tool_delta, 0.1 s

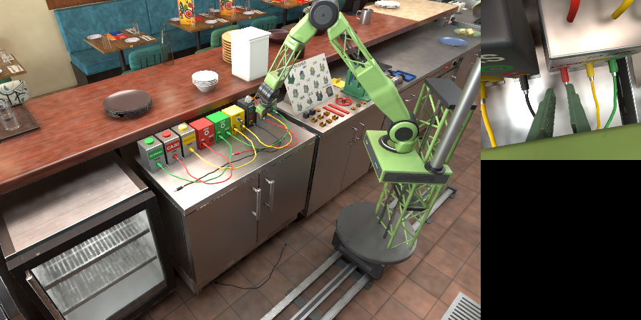R 125 980 1669, -6 90 43, 70 -27 66, 21. Base. Camera 1913, -1 61 79, 100 1 0

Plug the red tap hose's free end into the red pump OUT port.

R478471475513496488500 B500500500
